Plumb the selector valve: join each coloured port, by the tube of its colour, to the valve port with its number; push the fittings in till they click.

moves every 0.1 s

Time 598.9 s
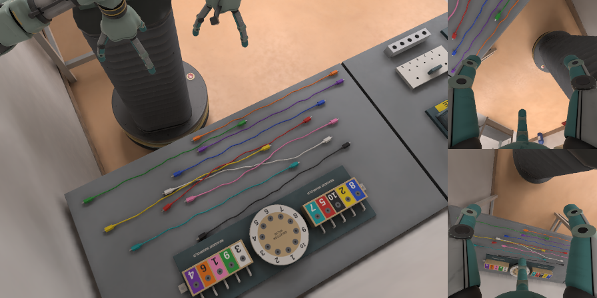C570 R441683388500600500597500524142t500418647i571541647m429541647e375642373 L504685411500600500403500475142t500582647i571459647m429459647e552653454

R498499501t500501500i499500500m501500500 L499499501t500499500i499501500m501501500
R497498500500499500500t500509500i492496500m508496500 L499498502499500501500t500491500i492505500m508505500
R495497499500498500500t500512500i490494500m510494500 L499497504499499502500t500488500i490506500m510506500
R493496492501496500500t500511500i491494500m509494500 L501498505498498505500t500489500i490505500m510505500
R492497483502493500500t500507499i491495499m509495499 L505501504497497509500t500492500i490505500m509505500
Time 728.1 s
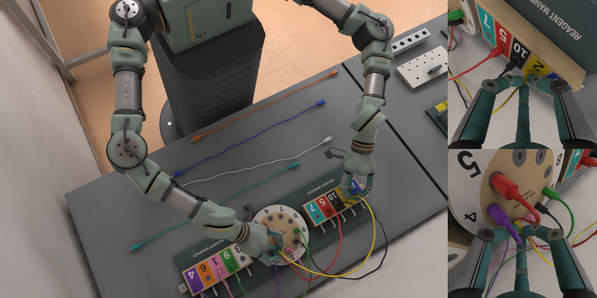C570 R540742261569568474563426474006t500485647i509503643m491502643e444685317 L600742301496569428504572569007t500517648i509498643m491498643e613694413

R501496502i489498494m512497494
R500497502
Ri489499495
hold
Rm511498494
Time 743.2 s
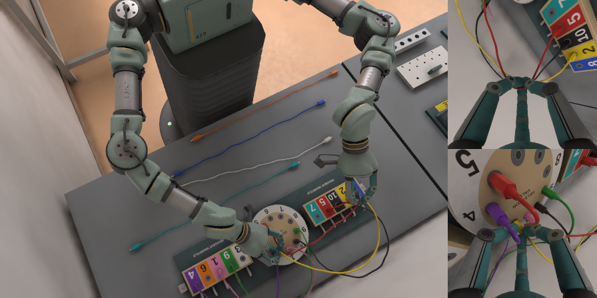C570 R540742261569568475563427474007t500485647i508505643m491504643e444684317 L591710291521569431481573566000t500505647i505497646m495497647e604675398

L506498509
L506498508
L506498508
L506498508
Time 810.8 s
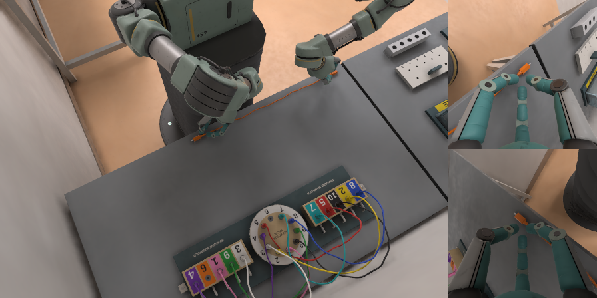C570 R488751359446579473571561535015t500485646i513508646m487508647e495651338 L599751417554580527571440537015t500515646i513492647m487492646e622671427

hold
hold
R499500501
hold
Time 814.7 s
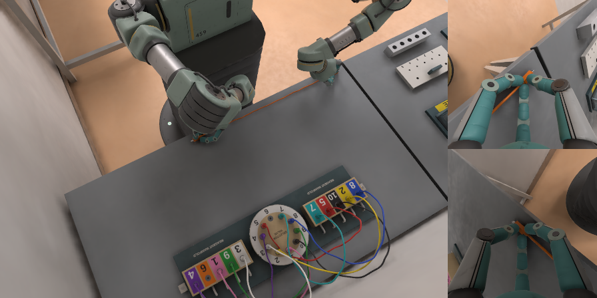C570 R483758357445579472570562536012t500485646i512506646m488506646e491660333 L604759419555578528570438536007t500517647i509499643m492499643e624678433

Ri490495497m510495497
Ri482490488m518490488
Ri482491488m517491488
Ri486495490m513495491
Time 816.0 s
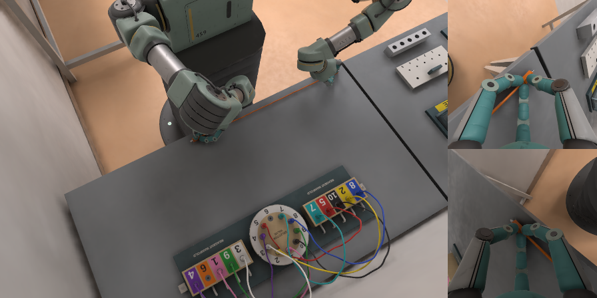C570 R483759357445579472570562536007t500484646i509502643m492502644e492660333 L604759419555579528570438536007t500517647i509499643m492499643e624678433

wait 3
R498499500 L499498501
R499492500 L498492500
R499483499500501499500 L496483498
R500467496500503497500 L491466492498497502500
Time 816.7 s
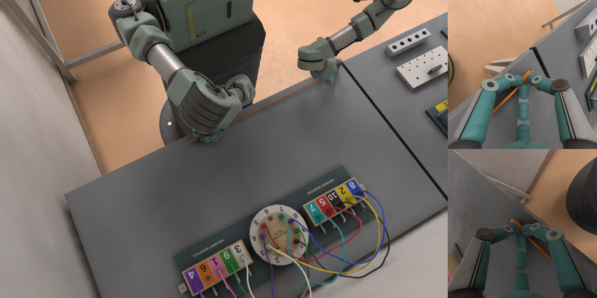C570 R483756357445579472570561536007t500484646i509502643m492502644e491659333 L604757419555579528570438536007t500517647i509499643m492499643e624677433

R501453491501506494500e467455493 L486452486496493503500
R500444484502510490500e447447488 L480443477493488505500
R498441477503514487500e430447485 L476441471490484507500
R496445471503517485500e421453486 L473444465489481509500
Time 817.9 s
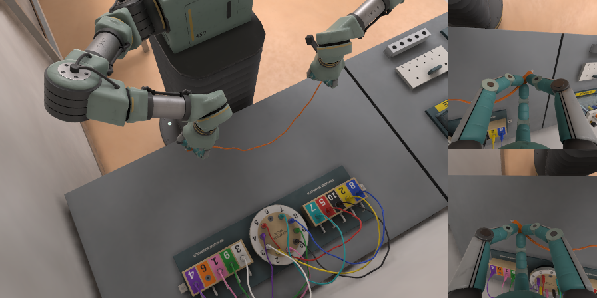C570 R482717330479598501598521496007t500484646i509502643m492502644e432631328 L580717387518597518547476585007t500517647i509499643m492499643e617645428

R495470458503518483500 L469470454487480510500
R495471456503519484500 L468471452487480510500
R496472454503519484500e463517501 L467472449487479510500
R496473452503519484500e468522499 L467472447487479509500
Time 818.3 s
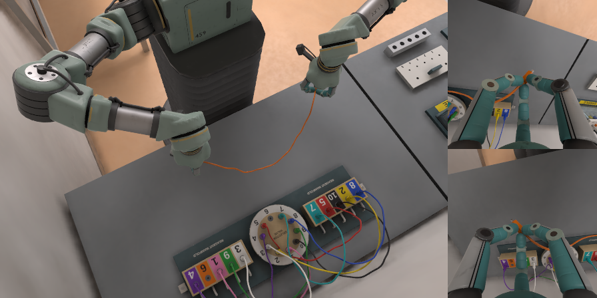C570 R481709317497600506597504477007t500484646i509502643m492502644e417634329 L570709371505600507528492596007t500517647i509499643m492499643e612641422

R497474451502518483500 L466473445486480509500
R497475449501518483500 L466474443485481509500
R499475448500517483500 L465475441485482508500
R500476446499516483500 L466477439484482508500
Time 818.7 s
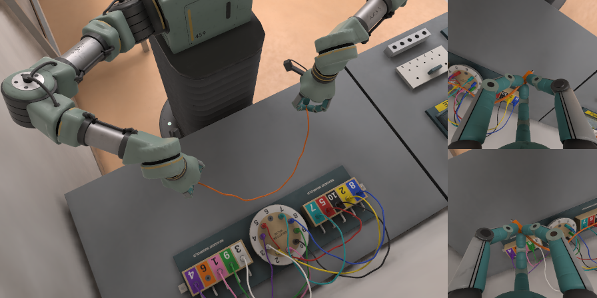C570 R481701301517598507590488459007t500484646i509502643m492502644e409640329 L560701353496600492508508599007t500517647i509499643m492499643e606637414

R502478445498515483500 L468479438484483507500
R503481443497514483500 L470481437483485506500
R504483442495512483500 L472482435482487504500
R506485441492510484500 L475484434481488502500
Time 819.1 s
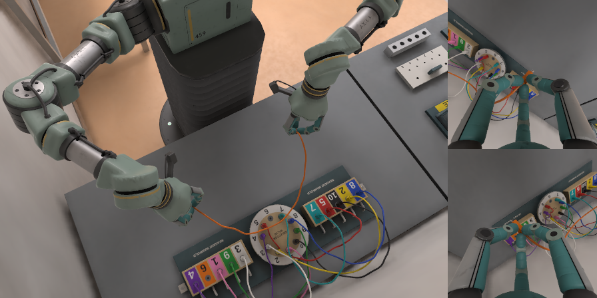C570 R483696283535594501580471447007t500484646i509502643m492502644e408644328 L550696332493596474491525596007t500517647i509499643m492499643e598636405

R508487441490509484500 L478487432479490500500
R510491440487507484500e512516490 L482491432478492498500
R512495439484506484500 L485496431477494496500
R514502439481504484500 L489503431476496494500
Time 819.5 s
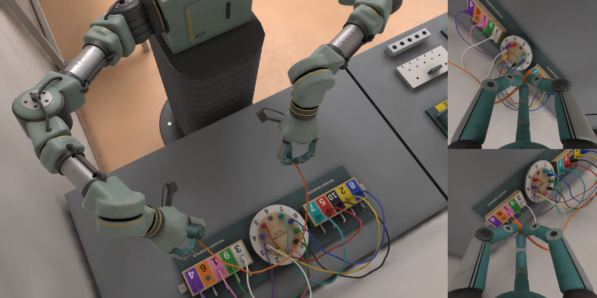C570 R486693263550586486569451447007t500484646i509502643m492502644e410649325 L544693310498589454483546587007t500517647i509499643m492499643e590637395

R514511441479503485500 L491512432475498492500
R513525446479502487500 L493526437476499491500
R511539453480501489500 L493539445478500490500
R507553465483500491500e504544492 L492553459482500491500
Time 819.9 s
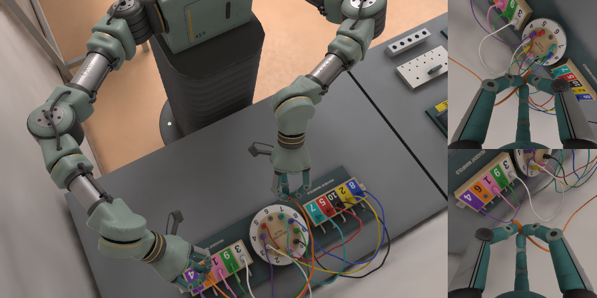C570 R490701245560573469560433458007t500484646i509502643m492502644e413658322 L542700290507575434487566574007t500517647i509499643m492499643e582646385

R503563478486500493500e500544494 L492563472486500493500
R499568490490500495500 L492569486491500495500
R497568500 L492570497494500497500
R497561506 L492563504
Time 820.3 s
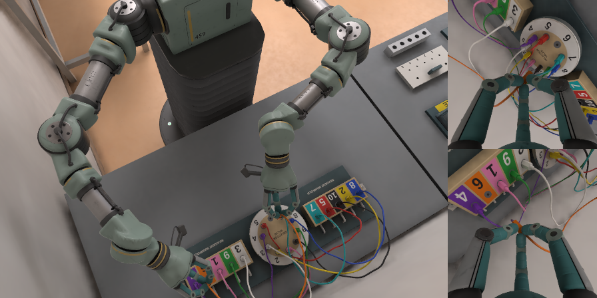C570 R490721241564567462557425465007t500484646i509502643m492502644e412671321 L540721284511568427491574567007t500517647i509499643m492499643e579661379

R496552509 L493554508
R496538509 L495539508
R497526508 L497527507
L498514505
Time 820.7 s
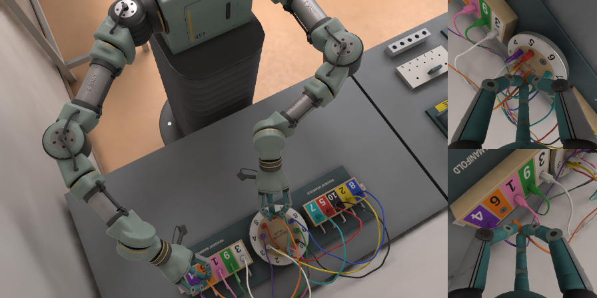C570 R489734243564566461556425465007t500484646i509502643m492502644e410679321 L538734285511567426491574566007t500517647i509499643m492499643e579672378

R500506504499500500500
hold
hold
hold
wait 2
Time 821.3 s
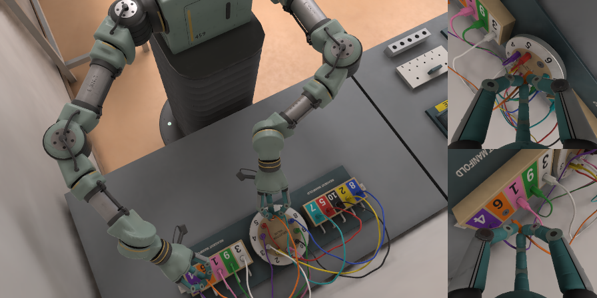C570 R489735243564566461556425466007t500484646i509502643m492502644e410680322 L538735286511567426491574566007t500517647i509499643m492499643e578673378

hold
R501497503 L501498503
R502497504 L502498503
hold
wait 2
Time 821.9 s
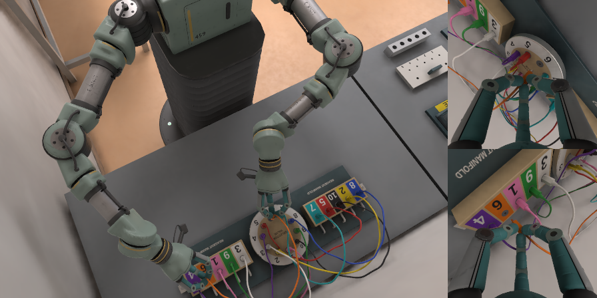C570 R490735243564566461556425466007t500484646i509502643m492502644e409680322 L538735286511567426491574566007t500517647i509499643m492499643e579673378

hold
R500500502 L500501502
R500503502 L500503502501500501500
R500506502 L500506502502500501500
R501507503 L501508502503500501500
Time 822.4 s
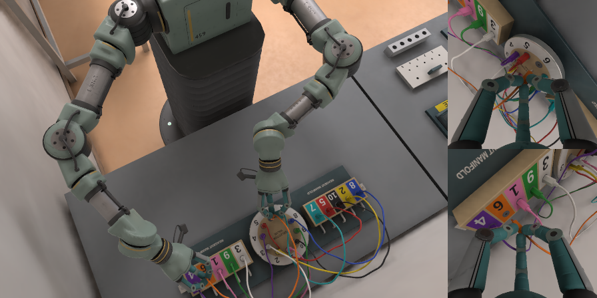C570 R489736243564566461556425466007t500484646i509502643m492502644e409680322 L538736286510567427491574567007t500517647i509499643m492499643e579674378

R501508503 L501509502
R501508503 L501509502
R500507502 L500508502
R500505502 L500506502
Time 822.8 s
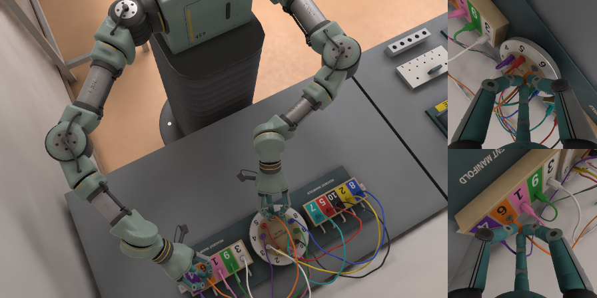C570 R490739244564566461556425466007t500484646i509502643m492502644e410682322 L538739286510569428490572568007t500517647i509499643m492499643e578676378

R500504502 L500505502
R500504502 L500505502
R500505502 L500506502
R500506502 L500507502
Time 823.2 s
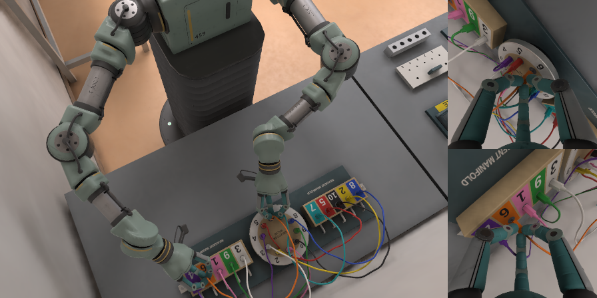C570 R489740244564566461556425466007t500484646i509502643m492502644e410683322 L538741286510569428490573568007t500516647i509498643m492498643e578677378

R500508502501500500500 L501508502
R500509502e506504499 L501509502501500501500
hold
hold
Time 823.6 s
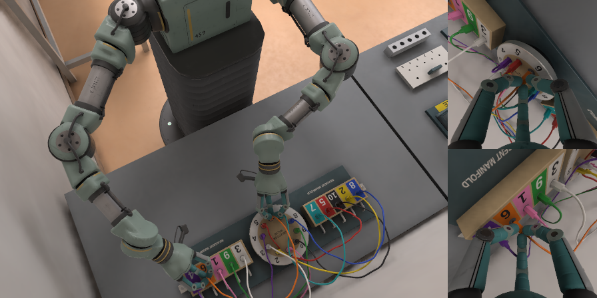C570 R489741244565565461555424466007t500485646i509504644m492504644e411684322 L538742287510569428490573568007t500515646i509496643m492497643e578678378

hold
hold
L500506501
hold
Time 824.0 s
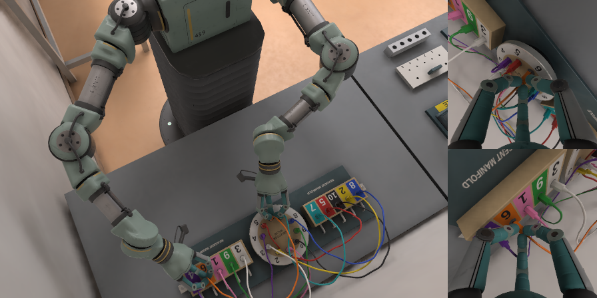C570 R489742244565565461555424466007t500485646i509504644m492505644e411684321 L538742287510569428490573568007t500515646i509496643m492496643e578678378

Rm512494493
hold
hold
hold
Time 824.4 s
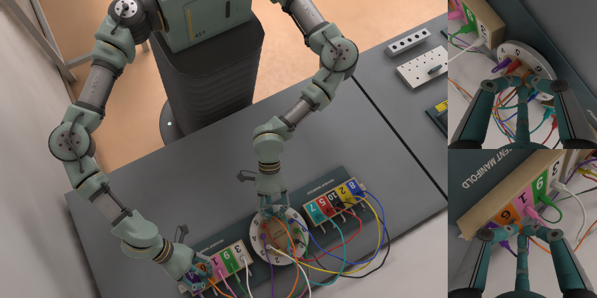C570 R489742244565565461555424466007t500485646i509504644m492504644e411684321 L538742286510569428490573568007t500515646i509496643m492496643e578678378

R498509503 L500510503
R497513503 L500513504
R497516504 L500517505
R497518504 L500518505
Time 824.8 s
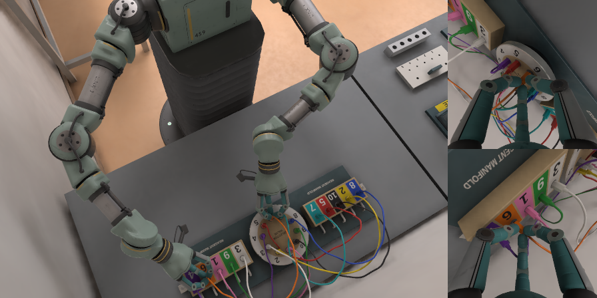C570 R489742244565565460555424466008t500485646i509506644m492506644e411685322 L538742287510568428490573568007t500514646i509495643m492495643e578679378

R497519504 L500519504
R497519503501500502500 L500517504
hold
L501515502
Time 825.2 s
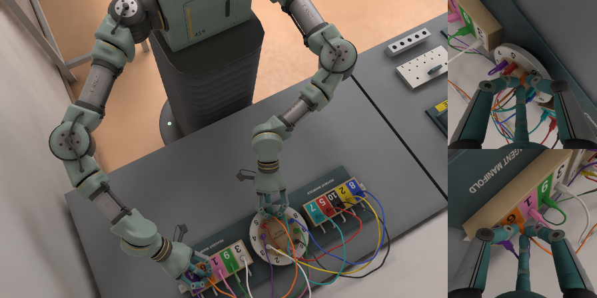C570 R488744244565564460554423466010t500485646i509508644m492508644e410686322 L538744288510568427490574567010t500514646i509491644m492491644e578681378

R500510501 L501510501
R501505501 L501506499
R503501500 L501501498e497495498
R503497500 L501497497e497492498
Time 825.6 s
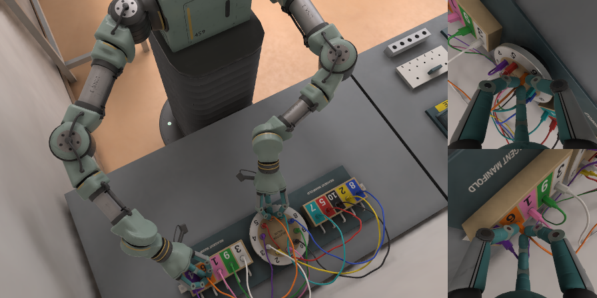C570 R489744244565565460555424466008t500485646i509507644m492507644e410686322 L538744287510568427490573567009t500514646i509493643m492493643e578680378

R503494500 L501495498
R503493501 L501494499
R502494501 L501495500
hold
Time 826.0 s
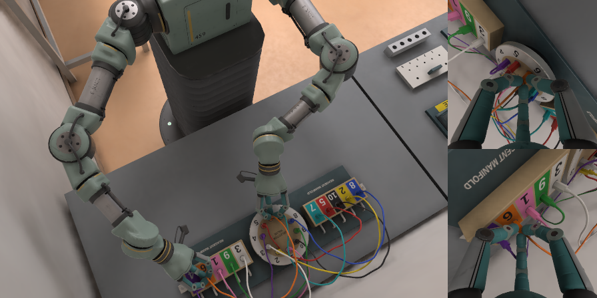C570 R489743244564566461556425465007t500484646i509502643m492502643e411684321 L538743286509569429490572569007t500516647i509498643m492498642e578678377

Rm512497494 Li487503493m513503493
Rt500502499i488498494 Lt500497499
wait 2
Rt500492500i513512504m485512503 Lt500509500i513488505m485487505
Rt500486500i520517504m479517503 Lt500514499i520484504m478483504
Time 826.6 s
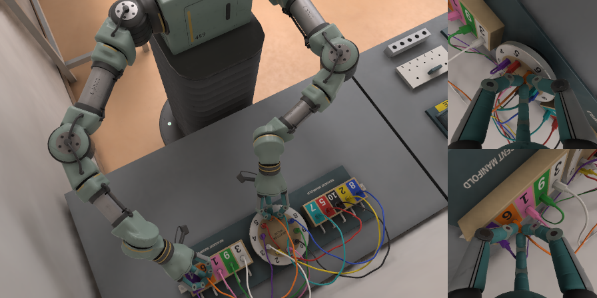C570 R489742244564566461556425465009t500482646i510503644m491502644e410684322 L538742286509570429490572569009t500518647i511497643m491498643e578678377

Rt500487500i522518503m476518503 Lt500514500i521482504m476481504
Rt500495500i509506501m482513501 Lt500505500i509494501m481486502
Ri500499500 Lt500499500i500501500m486491501
Ri496496500m495503500 Li496503499
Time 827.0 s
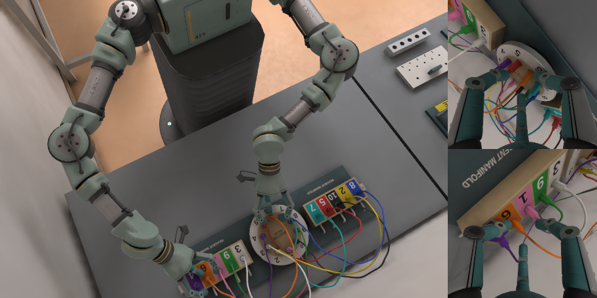C570 R489742243564566461556425465051t500471646i528517647m467521647e410684321 L538742286509569429490572569048t500529646i527484647m471481647e578678377

Rt500501500m499499500 Lm494498500
Rm502497500 Li498501500m498500501
Rm504496500 Lm500502501
Rm508494500 Lm501503501
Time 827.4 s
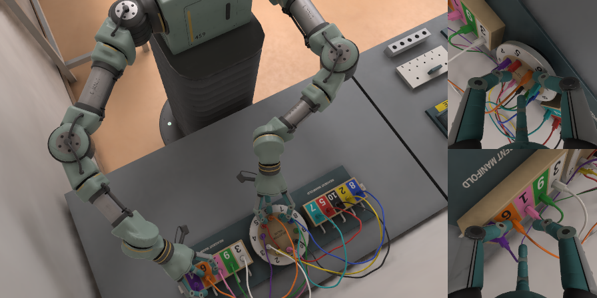C570 R489742243564566461556425465047t500472646i525514647m468520647e410684321 L538742286510569429490572569047t500528646i524486647m469479647e578678377

Rm508494500 Lm502504501
Rm507494500 Lm503505500
Rm506495500 Lm504506500
Lm504507499
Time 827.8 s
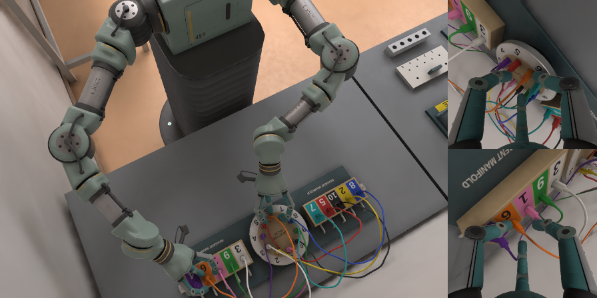C570 R490742243564566461556425465040t500472646i525514647m476514647e411684321 L539742286510569429490572569044t500528646i524486647m471482648e578677377

Lm504507499
Lm504506499
R499495504m500499499 L499496504m504506499
R496490506 L499491508m504506499
